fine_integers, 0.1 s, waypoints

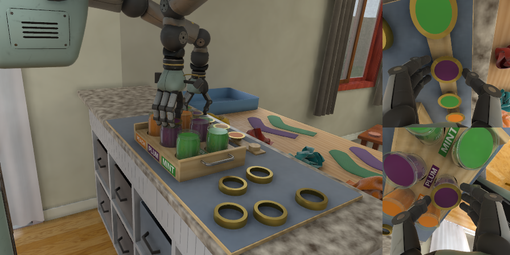R 391 -13 131, -2 -2 -100, -84 -54 3, 61, tips 0 -40 145, 23 36 147, 0 38 147, -23 35 147. L 668 262 41, -2 1 -100, 96 -28 -2, 61, tips 0 41 145, 23 -39 147, 0 -38 147, -23 -39 147. Camera -21 -736 399, 52 78 -34, 84 -54 4
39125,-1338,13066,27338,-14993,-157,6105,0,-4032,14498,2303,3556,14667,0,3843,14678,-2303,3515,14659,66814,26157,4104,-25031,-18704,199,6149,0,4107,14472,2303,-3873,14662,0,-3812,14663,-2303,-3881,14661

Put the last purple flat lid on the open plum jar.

39063,-1391,12999,27288,-15116,-199,4657,0,-3898,14477,2303,3522,14663,0,3489,14661,-2303,3482,14655,66804,26108,4145,-25020,-18689,330,5954,0,4057,14462,2303,-3677,14659,0,-3702,14656,-2303,-3781,14661
